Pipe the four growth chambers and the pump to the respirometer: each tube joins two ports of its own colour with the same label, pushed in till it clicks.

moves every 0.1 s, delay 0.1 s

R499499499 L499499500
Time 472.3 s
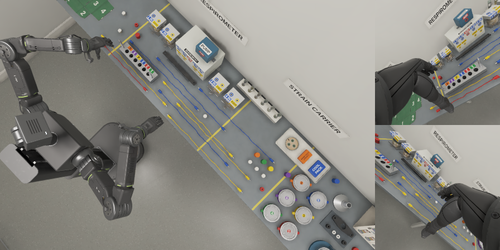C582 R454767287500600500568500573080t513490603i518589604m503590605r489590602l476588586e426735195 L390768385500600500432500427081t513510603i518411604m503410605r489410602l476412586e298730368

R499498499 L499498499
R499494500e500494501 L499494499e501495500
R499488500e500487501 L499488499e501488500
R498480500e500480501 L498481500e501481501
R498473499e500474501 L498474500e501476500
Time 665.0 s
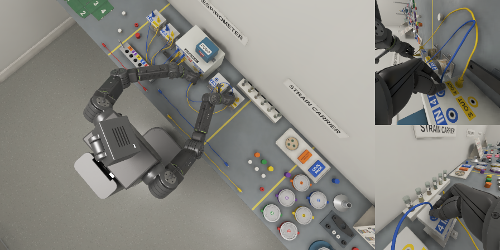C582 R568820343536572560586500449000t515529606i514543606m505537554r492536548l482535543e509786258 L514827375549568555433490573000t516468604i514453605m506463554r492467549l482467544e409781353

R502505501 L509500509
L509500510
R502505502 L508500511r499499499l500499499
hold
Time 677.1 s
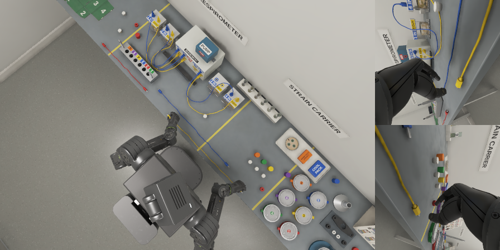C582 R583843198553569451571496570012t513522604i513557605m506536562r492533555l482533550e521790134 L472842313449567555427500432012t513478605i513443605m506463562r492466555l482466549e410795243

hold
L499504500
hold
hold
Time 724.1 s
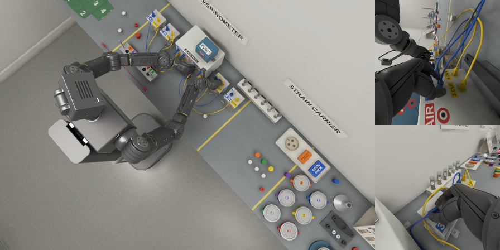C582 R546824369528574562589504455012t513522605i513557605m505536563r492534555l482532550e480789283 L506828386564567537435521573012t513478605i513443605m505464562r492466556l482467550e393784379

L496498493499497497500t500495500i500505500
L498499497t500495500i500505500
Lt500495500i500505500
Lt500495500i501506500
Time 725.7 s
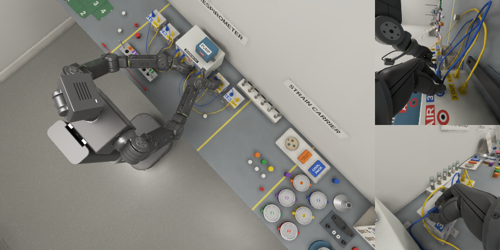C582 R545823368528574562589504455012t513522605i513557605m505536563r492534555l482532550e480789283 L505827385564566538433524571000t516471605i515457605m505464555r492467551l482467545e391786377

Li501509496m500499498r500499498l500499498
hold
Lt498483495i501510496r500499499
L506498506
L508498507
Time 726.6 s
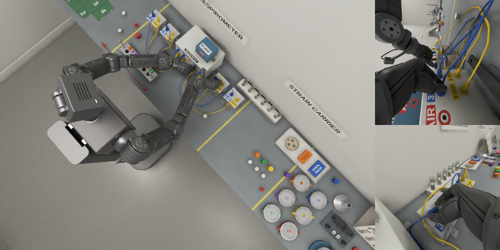C582 R545823368528574562589504455012t513522605i513557605m505536563r492534555l482532550e480789284 L506827385564567538433524571000t517472606i514458605m505463553r492465547l482465542e393785378

hold
hold
L502500503
R502501501 L498501501t497481495i502511496r499499500
L497501500t497487496i501506498m500500502r500500501l501501502
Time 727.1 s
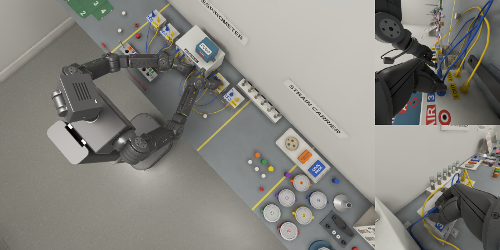C582 R545823368528574562589504455012t513522605i513557605m505536563r492534555l482532550e480789284 L506826386564567538433524571000t517471606i514457605m505463553r492465547l482465542e393785378

L496501499t496499498i499496500m500500505r500501503
R500497500497498499500 L497501498t496507498i498489499m500499506r500502506l501502506
R499495499493495499500 L496499497t497509498i498488499m500500505r500501504l500501504
R497493499488491498500 L492495495t498508499i498489497m500500504
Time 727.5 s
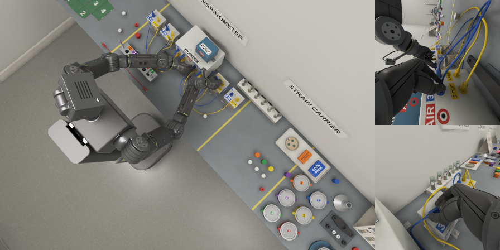C582 R546824369528574561589504455012t513522605i513557605m505536563r492534555l482532550e480789284 L505827386564566538433524571002t514471605i514452607m505463558r492466551l482466545e391786378

R495492498485488498500e511494498 L486490492500499500500t499504500i499494499m500500502r500500502l500500501
R493493498482486497500e512493498 L476483491500495500500t500501500i500499500m500500501l500500501
R492495497481486497500 L468478492500490500500i500501501m500501501r500500502l500500501
R492497497480485497500 L462475498500484500500t500499500l500500501
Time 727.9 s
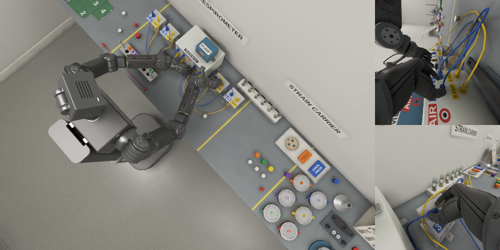C582 R545822368523582553594496465012t513522605i513557605m505536563r492534555l482532550e483788283 L502825384564566539432524570014t512479604i513442605m505462561r492466554l482467548e386787377

R492498497480485498500 L458476507500478500500r500500501l500500501
R494498498480485498500 L457479515500474501500
R495498500480485498500 L458483520500472501500
R496498500480485497500 L458488524501471502500
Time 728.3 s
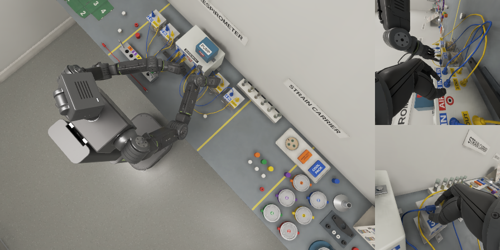C582 R542822367518591538598487482012t513522605i513557605m505536563r492534555l482532550e486786283 L490818384555567550421524556012t512478604i513443605m505464562r492466555l482467549e375796366

R497498501480485497500 L458491524501471504500
R497499500480485497500 L457494524501472505500e491511461
R498498501481485498500 L457496524500472506500e490507473
R499499501480485498500 L458497523500473506500e491504482
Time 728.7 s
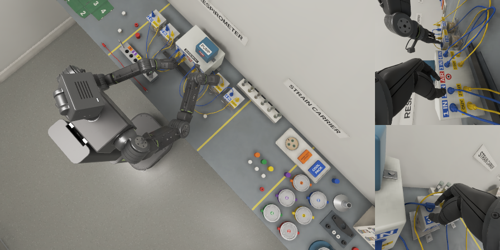C582 R542822367517597520598483501012t513522605i513557605m505536563r492534555l482532550e488783285 L477814392536568564407521530012t512478604i513443605m505464562r492466555l482467549e370801351

R499499502480485498500 L459498523500473506500e493502488
R499499502480485497500 L461497522499473506500e497502491
R499499502481485497500 L463497521499473507500e499501497
R499499502481485497500 L464495520499473507500e502500500
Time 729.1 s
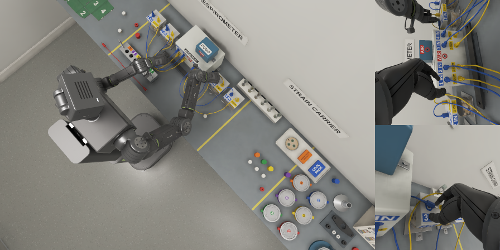C582 R541822367517598502596483521012t513522605i513557605m505536563r492534555l482532550e490780288 L463814400513570570401515502012t512478604i513443605m505464562r492466555l482467549e367802346

R499499502480486497500 L464494519499473507500e505500501
R498499502480486497500 L463493520499473507500e506500502
R498499502480485497500 L461492521498474507500e507500502
R498499502480485498500 L456490523498475507500
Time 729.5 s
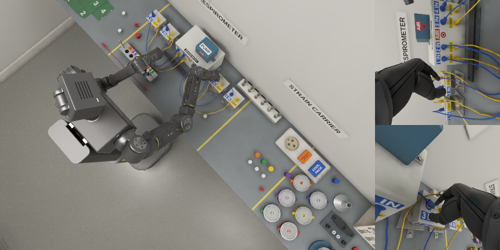C582 R541822367522596484591486539012t513522605i513557605m505536563r492534555l482532550e491776291 L451812407487571569404508474012t512478604i513443605m505464562r492466555l482467549e367802346

R499500501480485498500 L452488523498478506500
R498500501480485498500 L456489520499484505500
R498500501481486497500 L465491515e494500499
R498500501484487498500 L478494509e497500497
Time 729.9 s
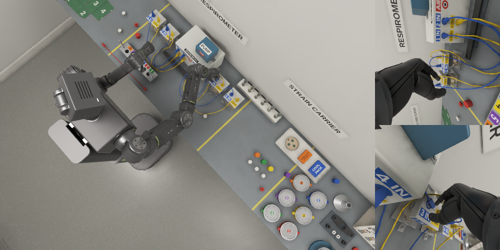C582 R541822368528590467583494556012t513522605i513557605m505536563r492534555l482532550e491773295 L436809414467571562413502452012t512478604i513443605m505464562r492466555l482467549e366802347

R499500500487490498500 L489497504500498501500e500501497
R499500500491493499500
L499499499
hold
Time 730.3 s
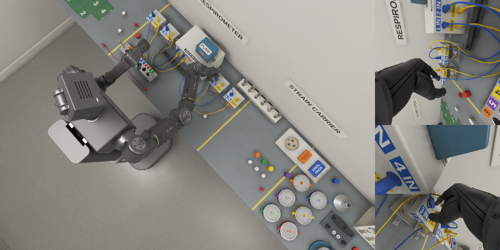C582 R541822368535584457575502566012t513522605i513557605m505536563r492534555l482532550e491771298 L431808416464571561414500448012t512478604i513443605m505464562r492466555l482467549e365802346

hold
hold
hold
R500499497 B500501500
R501499496 B500503500
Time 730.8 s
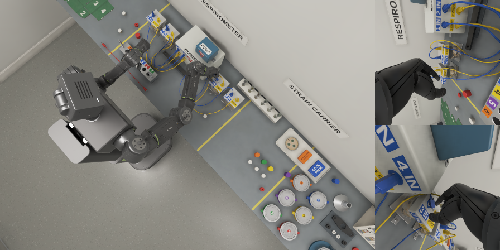C582 R541822368536583456575503567012t513522605i513557605m505536563r492534555l482532550e490771299 L431808416463571561415500448012t512478604i513443605m505464562r492466555l482467549e365802346

R503499495 B500505500
R504499494 B500506500
R506499492 B500508500
R507499490 B500510500
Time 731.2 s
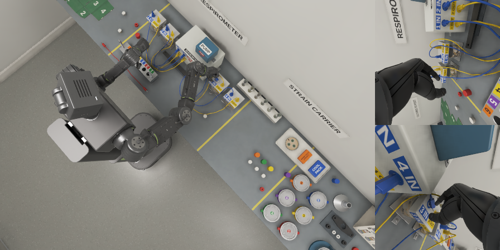C582 R541822368535583456575503567012t513522605i513557605m505536563r492534555l482532550e490771299 L429808418463570561415500448012t512478604i513443605m505464562r492466555l482467549e364802347

R509499489 B500512500
R510499487 B500513500
R511499486 B500514500
R512499485 B500515500
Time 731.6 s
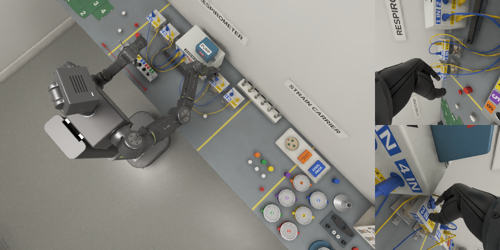C582 R540822369535583456575503567012t513522605i513557605m505536563r492534555l482532550e488772300 L426808421463570561415500448012t512478604i513443605m505464562r492466555l482467549e361802350

R514499483 B500515500
R514499483 B500516499
R515499482 B500516499
R514499483 B500517500
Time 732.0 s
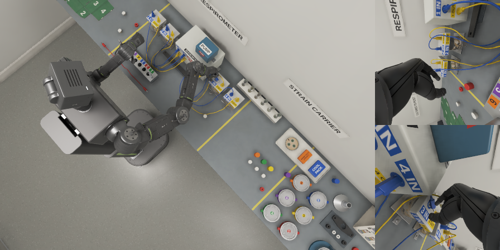C582 R540822368535583456575503566012t513522605i513557605m505536563r492534555l482532550e487773300 L421808426463570561414500448012t512478604i513443605m505464562r492466555l482467549e356802355

R514499483 B500517500
R514499483 B500517500
R514499483e509497488 B501515500
R514499484 B501514500
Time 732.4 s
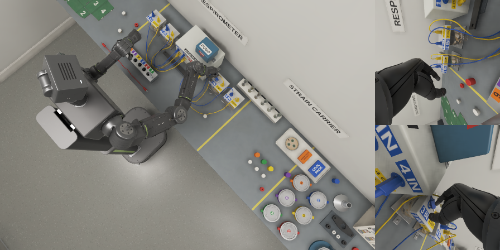C582 R540822369535583456575503566012t513522605i513557605m505536563r492534555l482532550e484773301 L416808431463571561414500448012t512478604i513443605m505464562r492466555l482467549e351802360

R514500484 B500514500
R512500486 B500513500
R509499487 B500511500
R508499489 B500510500
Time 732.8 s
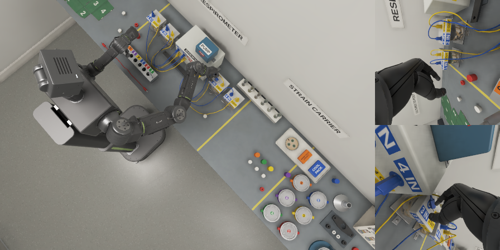C582 R541822368535583456575503566012t513522605i513557605m505536563r492534555l482532550e483772301 L413808435463571561414500448012t512478604i513443605m505464562r492466555l482467549e347802365

R508499490 B500509500
R506499491 B500507500
R504499494 B500504500
R503500495
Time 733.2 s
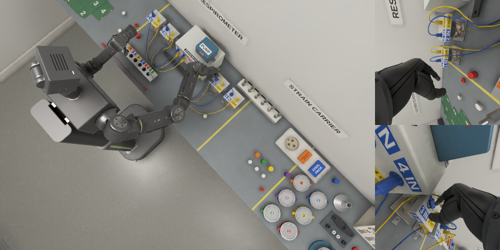C582 R541822368535583456575503566012t513522605i513557605m505536563r492534555l482532550e481772302 L410808438463571561414500448012t512478604i513443605m505464562r492466555l482467549e345802367

hold
hold
hold
hold
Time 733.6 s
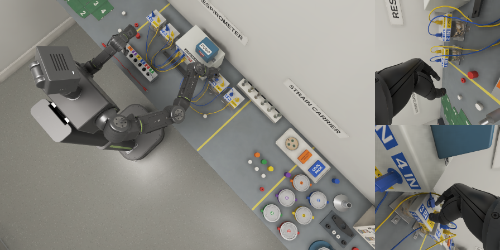C582 R541822367535583456575503566012t513522605i513557605m505536563r492534555l482532550e481772301 L411808438463570561414500448012t512478604i513443605m505464562r492466555l482467549e345802368

hold
R501499501500502500500
R503499502500504500500
R506500505500507499500
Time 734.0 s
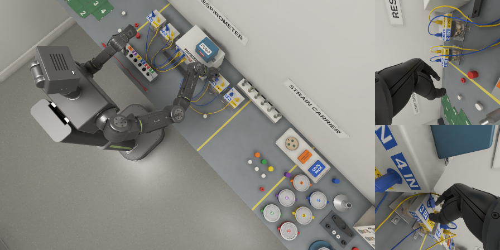C582 R542822368535583456575503566012t513522605i513557605m505536563r492534555l482532550e481772302 L410808438463570561414500448012t512478604i513443605m505464562r492466555l482467549e345802368

R508501507500509499500
R509501509499510499500
R508502508499510499500
R506504506499508499500
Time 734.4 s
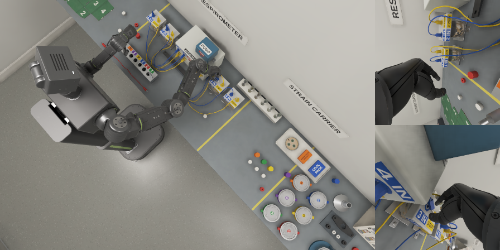C582 R544823370531582453581503558012t513522605i513557605m505536563r492534555l482532550e480770309 L410808438463570561414500448012t512478604i513443605m505464562r492466555l482467549e345802368

R504506503500506499500
R501505501
hold
Ri500499500
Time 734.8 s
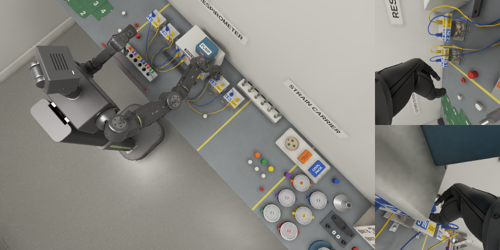C582 R546824371529582450585503553012t513522605i513557605m505536563r492534555l482532550e477766317 L410808438463570561414500448012t512478604i513443605m505464562r492466555l482467549e345802368

hold
hold
Ri500498500
hold
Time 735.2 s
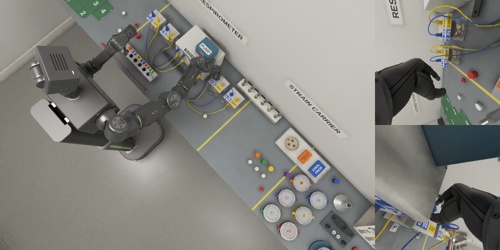C582 R546824371529582450585502553012t513522605i512558606m505536563r492534555l482532550e476766318 L410808438463570561414500448012t512478604i513443605m505464562r492466555l482467549e345802368

Ri501497500
R499497498i501497499
R500496498500501500500
R504497497
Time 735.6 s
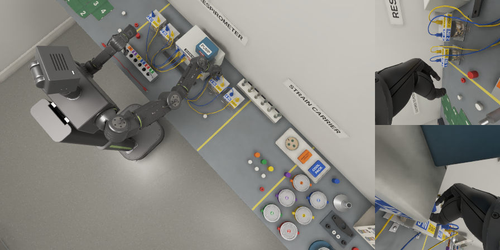C582 R546824371529582450585502553011t513522605i513556605m505536563r492534555l482532550e476766318 L410808438463570561414500448012t512478604i513443605m505464562r492466555l482467549e345802368

R507499496500502500500i500499500
R507504497500502500500
R505507497500502500500i500501501
R501508497
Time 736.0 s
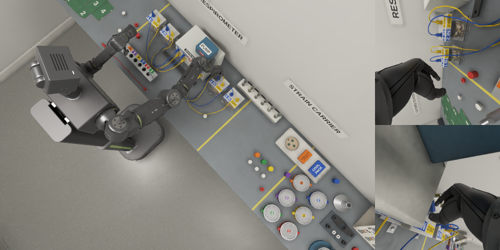C582 R548825371527582450586503551011t513522605i513555605m505536563r492534555l482532550e476764320 L410808438463570561414500448012t512478604i513443605m505464562r492466555l482467549e345802368

R498506498i500501500
R495504499
R493502500i499501500
R492501501
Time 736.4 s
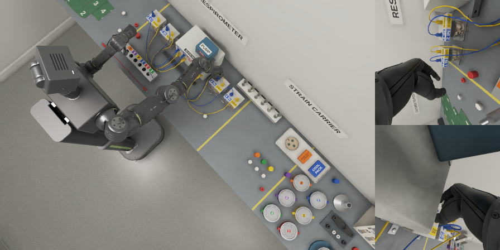C582 R548827371527582449586502550012t513522605i513557605m505536563r492534555l482532550e474762324 L410808438463570561414500448012t512478604i513443605m505464562r492466555l482467549e345802368

R492502501
hold
hold
Ri501498499
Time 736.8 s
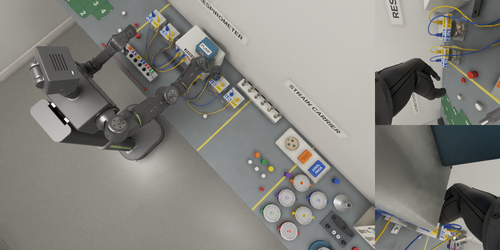C582 R546827371528582449586502550012t513522605i512559606m505536563r492534555l482532550e474763324 L410808438463570561414500448012t512478604i513443605m505464562r492466555l482467549e345802368

Ri501497499
hold
Ri501496499
hold
R497502502i501495500
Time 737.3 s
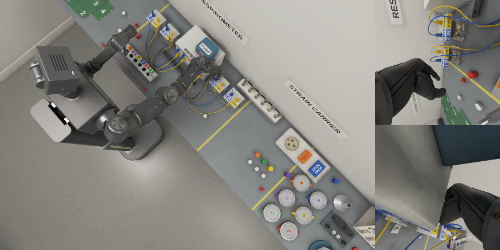C582 R546827371528582449586502550013t512522605i512559605m505536563r492534555l482532550e474763324 L410808438463570561414500448012t512478604i513443605m505464562r492466555l482467549e345802368

R497501503t500502500i501497500e484480529
Rt501507499i502493499m500500499r500500499e486483526
R496502502t501512497i502489497m500500497r500500497l501500498
Rt501512497i502487497e498501501
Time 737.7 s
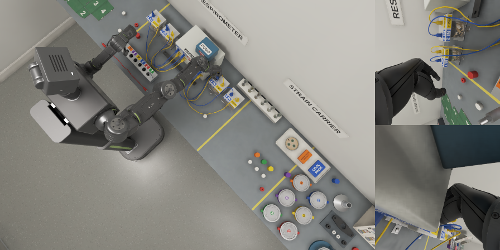C582 R546827372528582449586502550007t513526604i512557605m505536562r492534555l482532550e471759329 L410808437463570561414500448012t512478604i513443605m505464562r492466555l482467549e345802368

Rm500500497l501500498
Rt501507498m500500497r500500498l500500498
Rt501508498i501492498r500500498
R498500498m500500497r500500498l500500498e503504495
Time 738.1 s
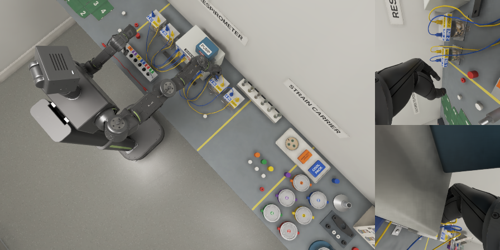C582 R546827373528582450586502550002t513529603i513552604m505536558r492534552l483533547e470758330 L410808438463570561415500448012t512478604i513443605m505464562r492466555l482467549e345802368

R498497498t501509497i502491497r500500498e508508490
R497494497m500500497r500500498l501501498e515515477
R495491493
R493489489t501507498i501493498m500501498r500501498l500501499
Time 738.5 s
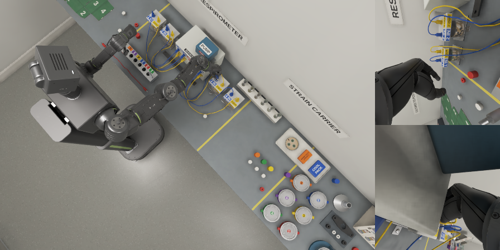C582 R546826373527582449586503550001t513530604i514552604m505536555r492534549l483533545e472760327 L410808438463571561414500448012t512478604i513443605m505464562r492466555l482467549e345802368

R490490486t501508498i501491498l500501499
R491492487t501509497m500501499
R493494490r499501499l500501499
R495497494t501510497i501490497
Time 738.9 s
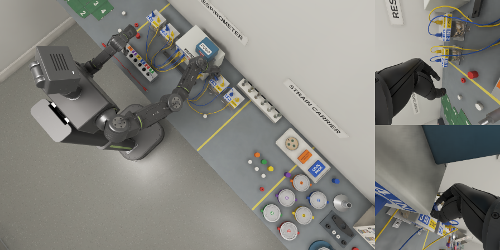C582 R543824370527582450586502551002t513530604i514552605m505537553r492535548l482534543e478767315 L410808438463570561414500448012t512478604i513443605m505464562r492466555l482467549e345802368

Rt501506498i501493498
R498499498t501503499i500496499m500500501r500501500l500500501
Rm500500502r500500501
Rr500500502l500499502
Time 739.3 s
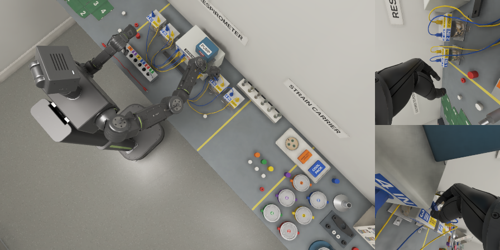C582 R543823369527582450586503550003t513529604i513552605m505537553r491536547l482535543e479768312 L410808438463570561414500448012t512478604i513443605m505464562r492466555l482467549e345802368

Rm500500502
hold
R499498498503502500500
R498497497507504499500
R497495494513506499500
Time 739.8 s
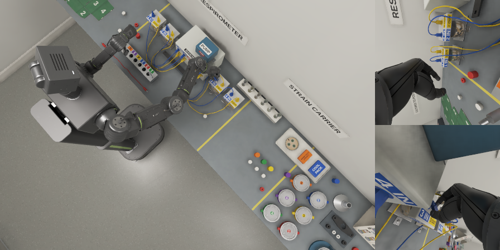C582 R543823369527582450586502550003t513529604i513552605m506537555r491535549l482534545e479768312 L410808438463570561414500448012t512478604i513443605m505464562r492466555l482467549e345802368

R496494493517508498500
R496493492520509498500
R495493492521510498500
R495493492521510499500
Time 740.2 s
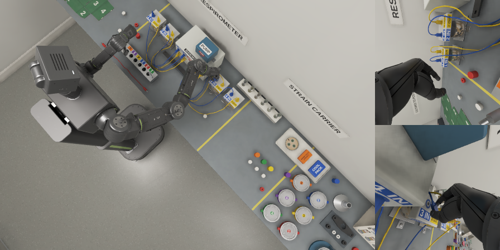C582 R542822368525589461590494543003t513529604i513552605m506537555r491535549l482534545e481771305 L410808438463570561414500448012t512478604i513443605m505464562r492466555l482467549e345802368

R496493492521510499500
R497493493521510498500
R498494495522511498500
R499494496522511498500
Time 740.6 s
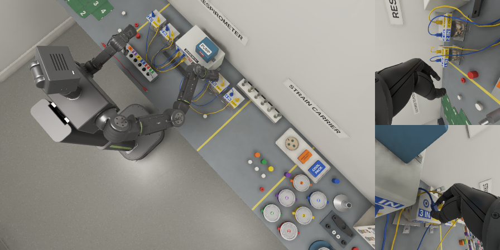C582 R541820366523595480594484531003t513529604i513552605m506537555r491535549l482534545e481775297 L410808438463570561414500448012t512478604i513443605m505464562r492466555l482467549e345802368

R500494497522510498500
R500495496521510498500
R499497496521510498500
R499498496521510498500
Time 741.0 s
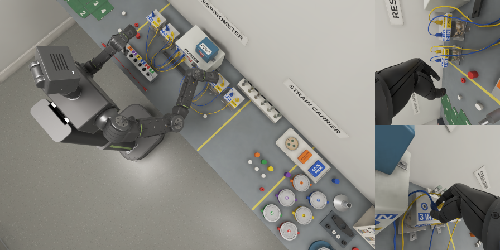C582 R541819366524597500596477515003t513529604i513552605m506537555r491535549l482534545e480778291 L410808438463570561414500448012t512478604i513443605m505464562r492466555l482467549e345802368

R499499497522510498500
R499499497522510498500
R499500496522510498500t499504499
R499500496522510498500
